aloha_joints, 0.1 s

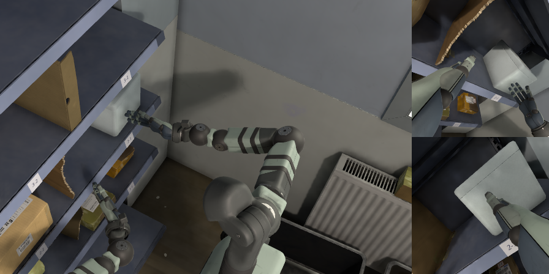R joints 105 90 45 102 -25 -13 -5, 533 -377 389, 50 87 -2, 86 -50 -6, 25, tips 47 87 62, 23 120 81, 4 129 86, -15 122 81. L joints 104 8 49 113 -29 48 19, 454 -182 400, 4 -100 -1, -97 -4 23, 25, tips 47 -87 62, 22 -120 82, 3 -128 86, -15 -122 81. Torso joints 823. Camera 2 474 1715, 20 -57 -80, -88 -46 10
[1.822, 0.134, 0.856, 1.971, -0.508, 0.829, 0.327, 0.31, 0.047, -0.087, 0.062, 0.022, -0.120, 0.082, 0.003, -0.128, 0.086, -0.015, -0.122, 0.081, 1.833, 1.577, 0.784, 1.778, -0.439, -0.223, -0.083, 0.31, 0.047, 0.087, 0.062, 0.023, 0.120, 0.081, 0.004, 0.129, 0.086, -0.015, 0.122, 0.081, 0.823]

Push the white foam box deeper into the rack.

[1.823, 0.135, 0.856, 1.976, -0.511, 0.833, 0.324, 0.30, 0.047, -0.087, 0.062, 0.022, -0.120, 0.082, 0.004, -0.128, 0.086, -0.015, -0.123, 0.081, 1.865, 1.685, 0.828, 1.891, -0.300, -0.213, -0.142, 0.31, 0.046, 0.087, 0.062, 0.023, 0.120, 0.081, 0.003, 0.130, 0.084, -0.015, 0.124, 0.080, 0.823]
